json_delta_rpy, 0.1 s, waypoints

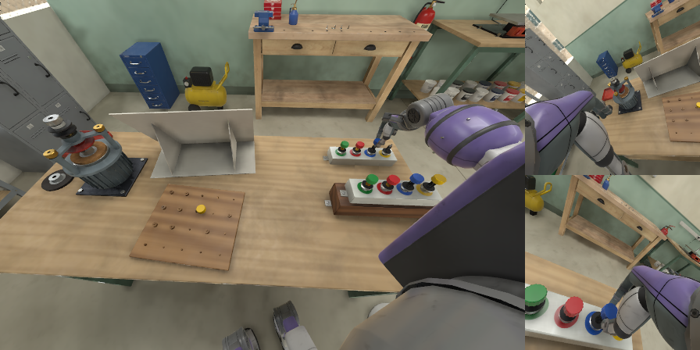R 428 -646 110, 0 0 -100, 75 -66 0, 14, tips 15 26 124, 15 65 125, 7 45 63, -10 43 56. L 339 382 429, 0 0 -100, -100 0 0, 96, tips 15 12 123, 21 -106 124, 4 -106 125, -12 -107 122. Base. Head -24 53. Camera 146 -30 567, 55 -25 -80, -41 -91 0

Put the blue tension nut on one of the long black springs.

{"right": {"position": {"x": 0.0, "y": 0.0, "z": -4.0}, "rotation": {"roll": -0.1, "pitch": 0.1, "yaw": 0.0}, "grip": 0.00, "thumb": {"thumb_x": 1.7, "thumb_y": 14.9, "thumb_z": -3.9}, "index": {"index_x": 2.4, "index_y": -14.8, "index_z": -4.7}, "middle": {"middle_x": 0.0, "middle_y": 0.0, "middle_z": -0.1}, "ring": {"ring_x": 0.0, "ring_y": 0.0, "ring_z": -0.1}}, "left": {"position": {"x": -0.8, "y": -0.7, "z": -0.6}, "rotation": {"roll": 0.1, "pitch": 0.1, "yaw": 0.0}}, "base": {"forward": 0.0, "left": -0.1, "turn_left": 0.0}, "head": {"pan": -0.1, "tilt": 0.0}}
